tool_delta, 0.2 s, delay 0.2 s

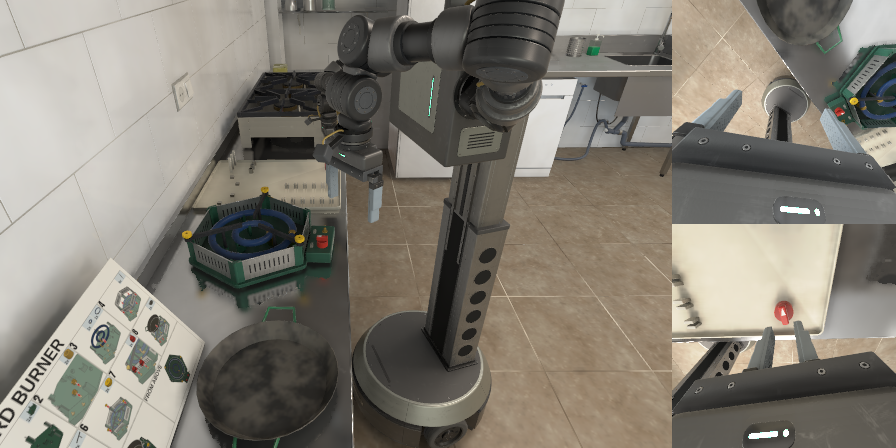R -35 702 1646, 0 100 0, -20 0 98, 28. L 28 406 700, 0 100 0, -62 0 78, 110. Base. Camera 790, -1 54 84, 100 1 0

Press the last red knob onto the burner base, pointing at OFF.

R504501529501500500500 L500500500 B500500500
